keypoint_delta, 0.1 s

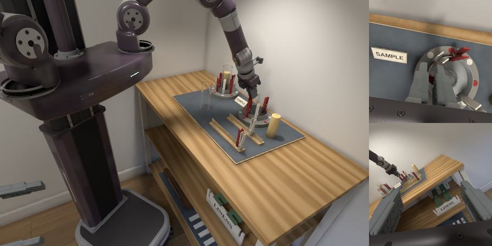R -279 389 245, 93 7 36, 31 38 -87, 94. L 334 472 922, 43 87 22, 45 1 -89, 13. Base. Camera 1408, 1 57 82, 100 -2 0

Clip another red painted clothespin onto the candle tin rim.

R500500500 L501500500508501483490501518 B500500500
